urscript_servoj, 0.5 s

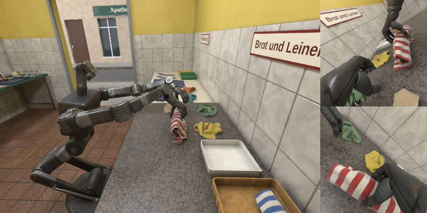R joints 116 13 -96 59 -104 69 -130, 710 -58 102, 2 0 -100, 100 1 2, 56, tips 18 -11 123, 21 61 126, 4 59 127, -12 56 121, -28 53 109. L joints 97 20 -53 30 108 -67 -58, 758 159 107, 23 -37 -90, -48 76 -44, 49, tips 15 -15 124, 21 -79 125, 4 -79 126, -12 -80 121, -28 -82 109. Torso joints 170. Base. Camera 564 -1005 604, 1 91 -41, 100 -3 -3
servoj([2.0237, 0.2314, -1.6762, 1.0371, -1.8155, 1.2029, -2.2751]) # right
rq_move(107) # right
set_thumb([0.018, -0.011, 0.123]) # right
set_index([0.021, 0.061, 0.126]) # right
set_middle([0.004, 0.059, 0.127]) # right
set_ring([-0.012, 0.056, 0.121]) # right
set_little([-0.028, 0.053, 0.109]) # right
servoj([1.7002, 0.3566, -0.9163, 0.5210, 1.8823, -1.1635, -1.0196]) # left
rq_move(124) # left
set_thumb([0.015, -0.015, 0.124]) # left
set_index([0.021, -0.079, 0.125]) # left
set_middle([0.004, -0.079, 0.126]) # left
set_ring([-0.012, -0.080, 0.121]) # left
set_little([-0.028, -0.082, 0.109]) # left
set_torso([0.170])
set_base([0.000, 0.000, 0.0000])

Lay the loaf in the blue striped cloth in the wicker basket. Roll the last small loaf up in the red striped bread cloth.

servoj([2.0390, 0.2199, -1.6729, 1.0186, -1.8126, 1.2142, -2.2890]) # right
rq_move(146) # right
set_thumb([0.015, 0.010, 0.126]) # right
set_index([0.020, 0.050, 0.123]) # right
set_middle([0.004, 0.051, 0.123]) # right
set_ring([-0.012, 0.055, 0.121]) # right
set_little([-0.027, 0.052, 0.109]) # right
servoj([1.6997, 0.3574, -0.9163, 0.5224, 1.8823, -1.1632, -1.0190]) # left
rq_move(123) # left
set_thumb([0.015, -0.014, 0.124]) # left
set_middle([0.004, -0.079, 0.125]) # left
set_ring([-0.012, -0.080, 0.122]) # left
